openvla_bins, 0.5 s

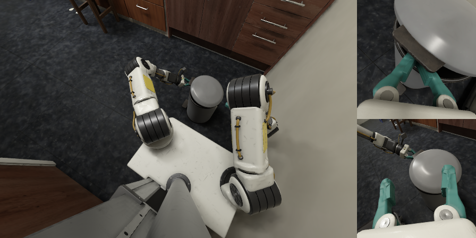R 283 -89 666, -50 -67 54, 86 -46 22, 72. L 83 -260 952, 87 11 49, 9 93 -35, 0. Camera 1187, 0 -36 -93

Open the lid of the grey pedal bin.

128 128 128 128 128 128 255 165 115 44 129 133 126 2
